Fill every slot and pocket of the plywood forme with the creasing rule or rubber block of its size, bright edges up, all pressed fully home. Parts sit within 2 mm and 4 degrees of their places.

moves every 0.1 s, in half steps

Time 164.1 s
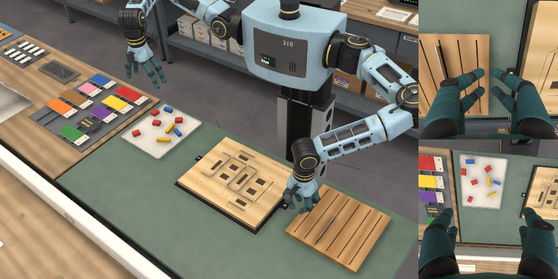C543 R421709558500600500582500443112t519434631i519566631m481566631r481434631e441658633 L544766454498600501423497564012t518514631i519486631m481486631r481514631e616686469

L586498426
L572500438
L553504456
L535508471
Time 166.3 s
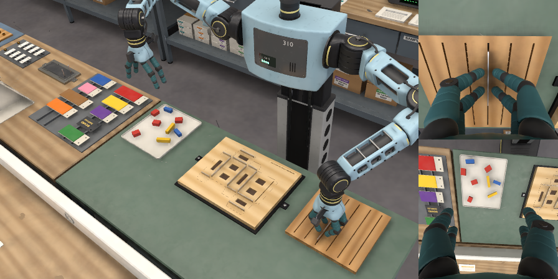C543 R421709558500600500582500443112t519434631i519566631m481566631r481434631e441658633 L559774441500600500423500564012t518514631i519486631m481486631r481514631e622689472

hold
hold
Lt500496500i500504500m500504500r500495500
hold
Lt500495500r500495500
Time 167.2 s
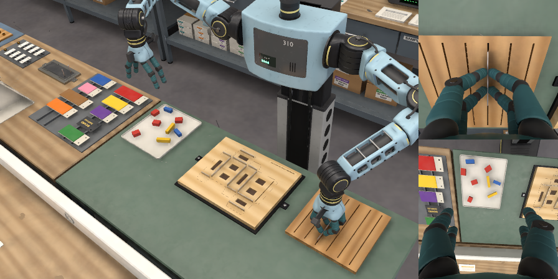C543 R421709558500600500582500443112t519434631i519566631m481566631r481434631e441658633 L559774441500600500423500564000t518507631i519491631m481491631r481507632e622689472

Lt500492495i500513493m500513493r500485492
Lt500484490i500526484m500525484r500474483
Lt500479486i500533476m500533476r500467475
Lt500480488i500531478m500531478r500468476
hold
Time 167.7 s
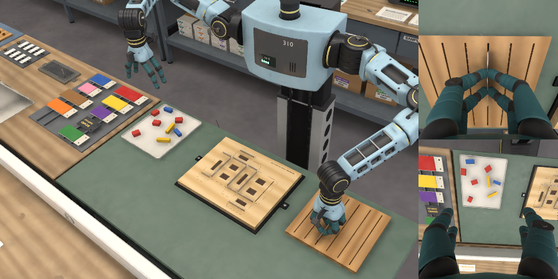C543 R421709558500600500582500443112t519434631i519566631m481566631r481434631e441658633 L559774441500600500423500564000t518505629i519493630m481493630r481505630e622689472

L502490502
L502476502
L497462505
L490456512
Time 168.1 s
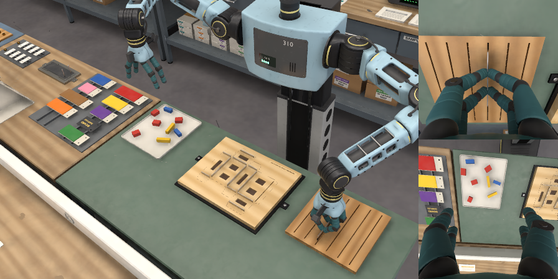C543 R422709558500600500582500443112t519434631i519566631m481566631r481434631e441658633 L559770441500600500423500564000t518505629i519493630m481493630r481505630e623688473

Re502498498 L476460525502500498500e489482494
L458470540
L441480555504500497500
L427490568
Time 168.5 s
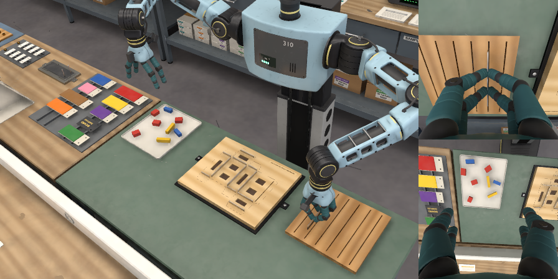C543 R422709558500600500582500443112t519434631i519566631m481566631r481434631e441658632 L551765448501600501423500564000t518505629i519493630m481493630r481505630e620686471

L420496577504500497500
L417498580
L415498580e423492477
L415498580502500500500
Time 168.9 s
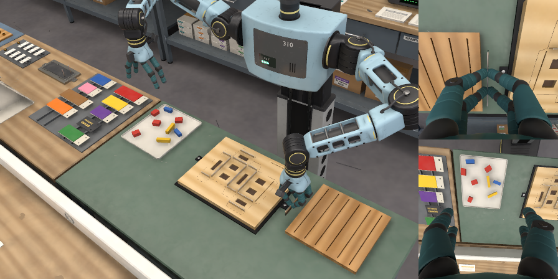C543 R421709558500600500582500443112t519434631i519566631m481566631r481434631e441658632 L536765462502600502423501564000t518505629i519493630m481493630r481505630e609685467

L415498582504500499500
L415498582
L422500575504500499500
L432500565
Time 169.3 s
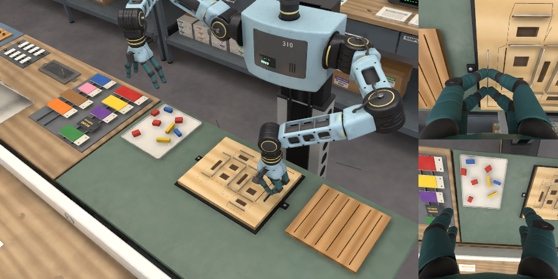C543 R421709558500600500582500443112t519434631i519566631m481566631r481434631e441658632 L521765476504600504423501564000t518505629i519493630m481493630r481505630e593685465

L448502550
L466508535502500500500
L481512520
L494508509
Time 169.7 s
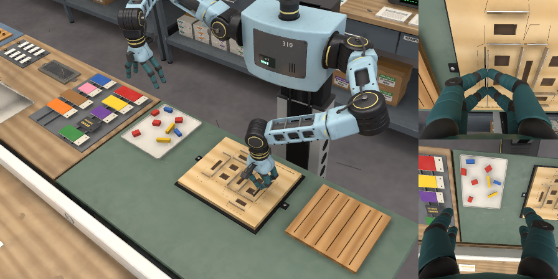C543 R421709558500600500582500443112t519434631i519566631m481566631r481434631e441659633 L515767482505600505423501564000t518505629i519493630m481493630r481505630e584686465

L499502504500500502500
hold
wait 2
L504500499
hold
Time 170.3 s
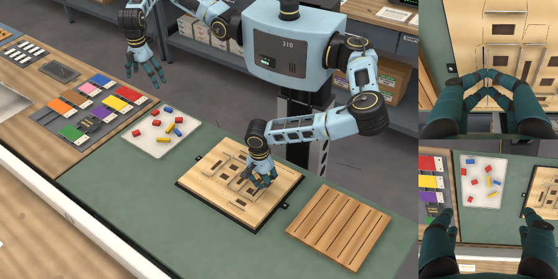C543 R421709558500600500582500443112t519434631i519566631m481566631r481434631e441659633 L514767482504600505423500564000t518505629i519493630m481493630r481505630e583687465

L506504499
L506508499
L508510497t500482489i500531478m500531477r500469477
L508510497498500502500
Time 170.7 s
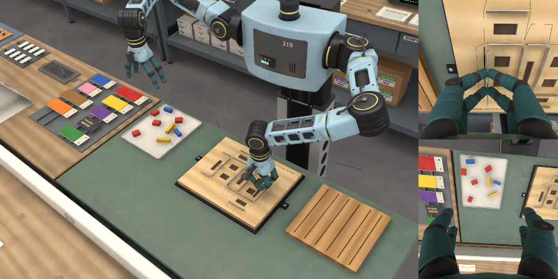C543 R421709558500600500582500443112t519434631i519566631m481566631r481434631e441659633 L515768481504600505423500564000t518505629i519493630m481493630r481505630e584687465

L508510497
L508510499e500500498
L506510499e496500499
L506506497e500498502
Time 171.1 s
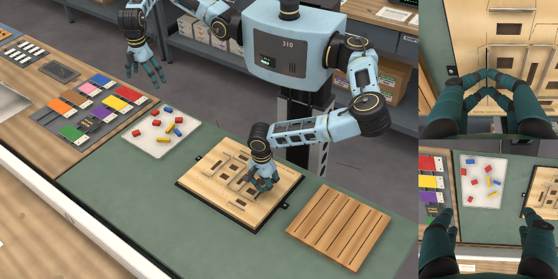C543 R421709558500600500582500443112t519434631i519566631m481566631r481434631e441658633 L516770481503600504423500564000t518505629i519493630m481493630r481505630e584687465

L506502497
L506500497
L504502499
L500502500
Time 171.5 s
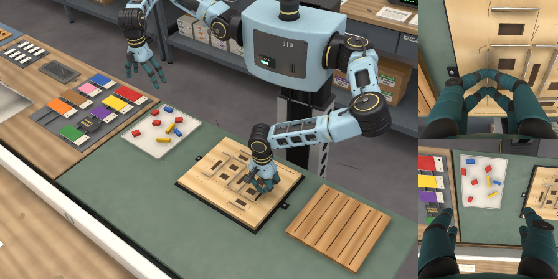C543 R421709558500600500582500443112t519434631i519566631m481566631r481434631e441659633 L516770480503600504423500564000t518505629i519493630m481493630r481505630e585688465

L496502503
hold
L500502500
L502504498498500500500
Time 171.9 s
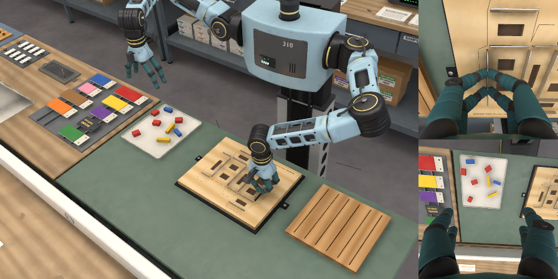C543 R421709558500600500582500443112t519434631i519566631m481566631r481434631e441659632 L516771480503600504423500564000t518505629i519493630m481493630r481505630e584688465

L502506500496500503500
L502508502497500505500
L503510504495500505500
hold
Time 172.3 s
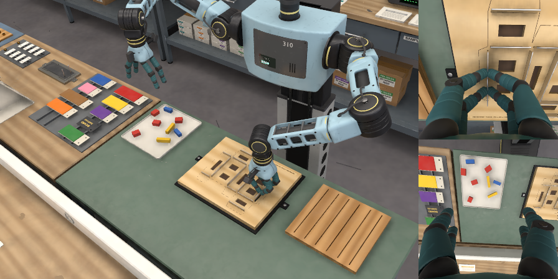C543 R421709558500600500582500443112t519434631i519566631m481566631r481434631e441659632 L516772480501600502423500564000t518505629i519493630m481493630r481505630e585688465

hold
hold
L502500502
hold
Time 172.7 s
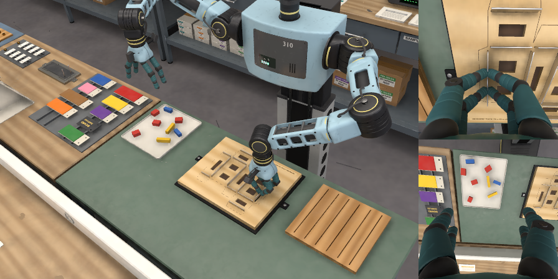C543 R421709558500600500582500443112t519434631i519566631m481566631r481434631e441659632 L516773480501600501423500564000t518505629i519493630m481493630r481505630e584688465

Lt500485492i500528482m500528482r500472482
Lt500493497i500512494m500512494r500488494
Lt500501500i500499500m500499500r500501500
Lt500503500i500497500m500497500r500503500
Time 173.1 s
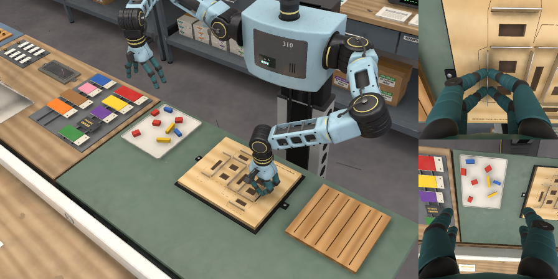C543 R421709558500600500582500443112t519434631i519566631m481566631r481434631e441659632 L516773480501600501423500564000t518505630i519493630m481493630r481505631e585688465

Lt500504500i500496500m500496500r500504500
Lt500508500i500493500m500493500r500509500
Lt500508501i500493501
Li500496501m500496501
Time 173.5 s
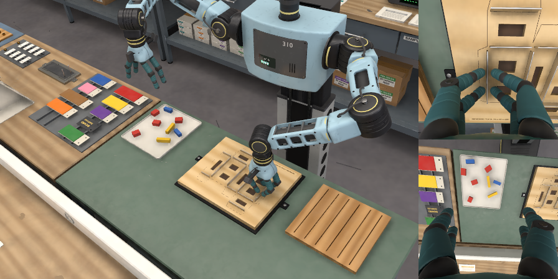C543 R421709558500600500582500443112t519434631i519566631m481566631r481434631e441659633 L516773480501600501423500564011t518513630i519486630m481486630r481513631e585688465

hold
Li500499500
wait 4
L504500499
hold
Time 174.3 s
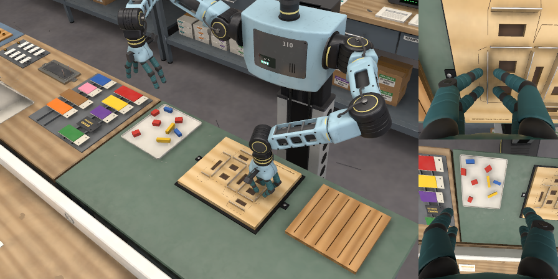C543 R421709558500600500582500443112t519434631i519566631m481566631r481434631e441659632 L516773480501600501423500564016t518516631i519484631m481484631r481516631e585688465

hold
hold
L504484501498500502500
L503472504
L494474511503500506500
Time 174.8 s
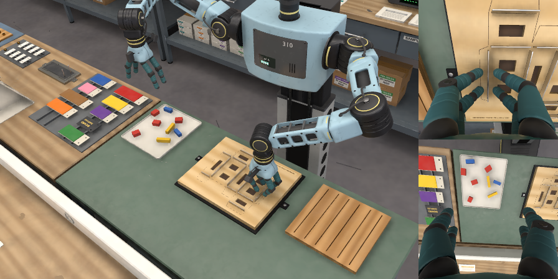C543 R421709558500600500582500443112t519434631i519566631m481566631r481434631e441659632 L516771480500600500423500564016t518516631i519484631m481484631r481516631e586687465

L485486517506500509500
L484502515
L491510508
L498516502502500502500
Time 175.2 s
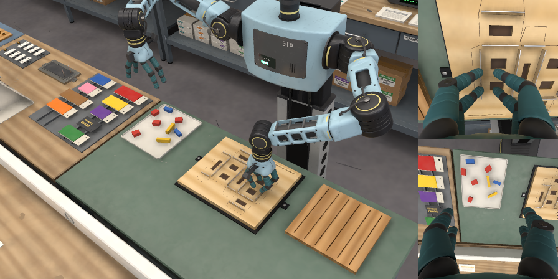C543 R421709558500600500582500443112t519434631i519566631m481566631r481434631e441659632 L513770483496600503423495564016t518516631i519484631m481484631r481516631e585688465

L502516502
L504510501
Lm500499500
hold
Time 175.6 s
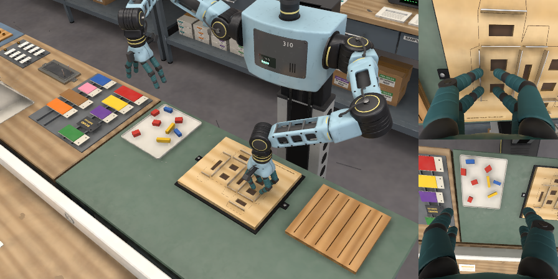C543 R421709558500600500582500443112t519434631i519566631m481566631r481434631e441659632 L513771483496600503423495564016t518516631i519484630m481485631r481516631e585689465

Li500499501
hold
L502502502m500498501
L502486502
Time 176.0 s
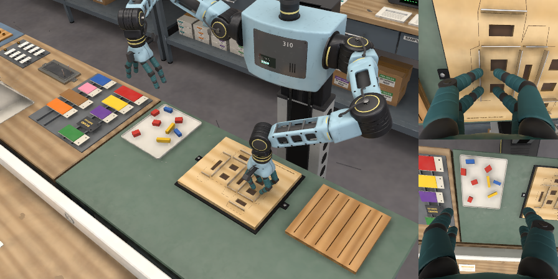C543 R421709558500600500582500443112t519434631i519566631m481566631r481434631e441659632 L513771483496600503423495564016t518516631i519484631m481484631r481516631e585689465

L504468501
L511454496m500499500
L524452488t500507500i500494500m500494500r500507500
L544454474500500498500t500519500i500482500m500483500r500519500
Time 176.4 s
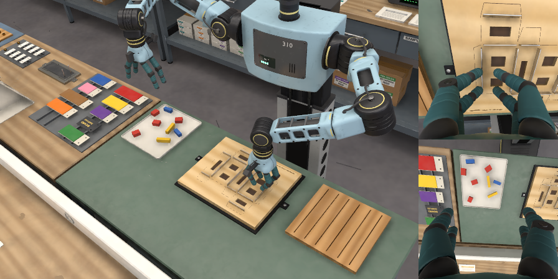C543 R421709558500600500582500443112t519434631i519566631m481566631r481434631e441659633 L515765482496600503423495564019t518517631i519482631m481482631r481517631e588686465

L562458458t500529500i500471500m500472500r500529500
L582458445498500498500t500535500i500464500m500464500r500536500e587476509
L596458436498500498500t500533500i500466500m500466500r500534500
L603458431497500496500i500476499m500475499r500525499
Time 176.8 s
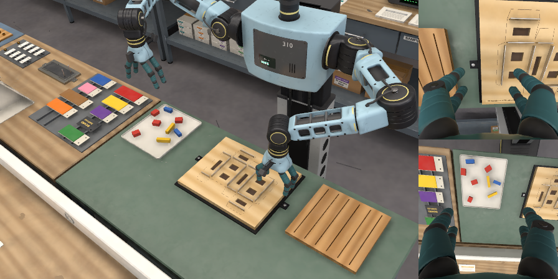C543 R421709558500600500582500443112t519434631i519566631m481566631r481434631e441659632 L527758473496600502423496564092t518555632i519448633m481448633r481552632e603682466

L607458430i500486498
L605458430
L605458430499500496500
L605458430
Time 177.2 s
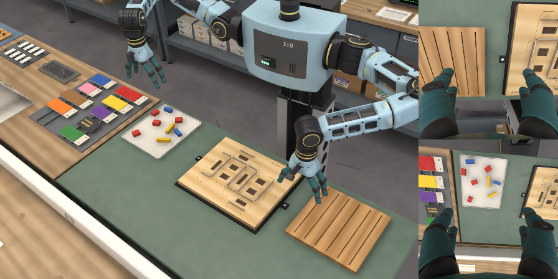C543 R421709558500600500582500443112t519434631i519566631m481566631r481434631e441659632 L545750460497600502423497564112t518566631i519434631m481434631r481566631e622682472

L603460431497500494500
L593470439
L578482449
L556494463499500496500
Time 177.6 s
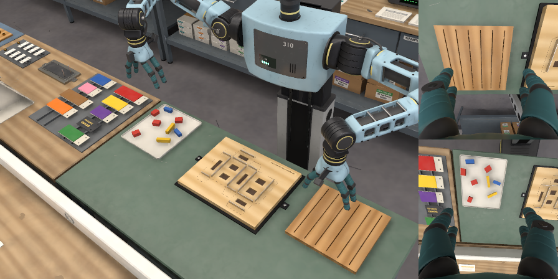C543 R422709558500600500582500443112t519434631i519566631m481566631r481434631e441659632 L562745449498600501423498564112t518566631i519434631m481434631r481566631e633684479

L536498475
L520500488
hold
hold
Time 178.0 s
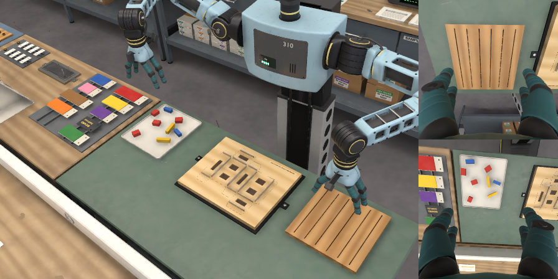C543 R421709558500600500582500443112t519434631i519566631m481566631r481434631e441659632 L566744446500600501423499564112t518566631i519434631m481434631r481566631e635685480

hold
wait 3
L498498502
hold
hold
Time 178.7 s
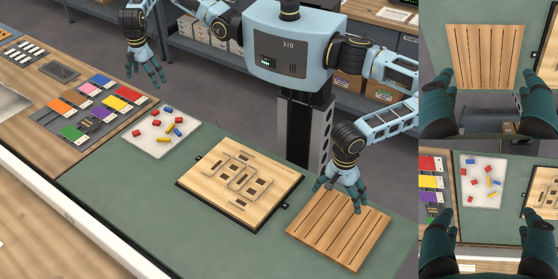C543 R422709558500600500582500443112t519434631i519566631m481566631r481434631e441659632 L566744446500600501423500564112t518566631i519434631m481434631r481566631e635685480

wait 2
R495508507
R483528517
R469562530498496498500e483564521
R461600533499490496500e474602525
